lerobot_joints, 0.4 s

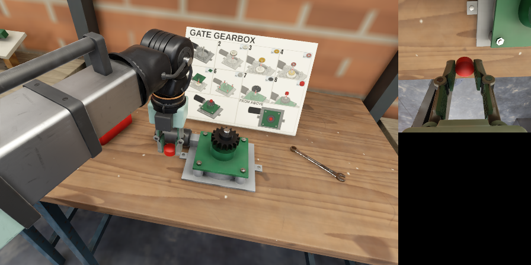R joints -10 93 70 70 0 -93 -21, 640 102 119, 0 0 -100, 52 -86 0, 29. Torso joints 682. Base. Camera 384 -172 512, 59 44 -68, 64 -76 6
{"j1.pos": -9.7, "j2.pos": 93.3, "j3.pos": 69.8, "j4.pos": 69.8, "j5.pos": 0.1, "j6.pos": -93.3, "j7.pos": -21.3, "grip.pos": 30, "t1.pos": 682.1, "forward.pos": 0.0, "left.pos": 0.0, "turn_left.pos": 0.0}

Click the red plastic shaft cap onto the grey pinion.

{"j1.pos": -3.9, "j2.pos": 96.5, "j3.pos": 120.4, "j4.pos": 120.4, "j5.pos": -0.1, "j6.pos": -96.5, "j7.pos": -27.1, "grip.pos": 0, "t1.pos": 682.1, "forward.pos": 0.0, "left.pos": 0.0, "turn_left.pos": 0.0}
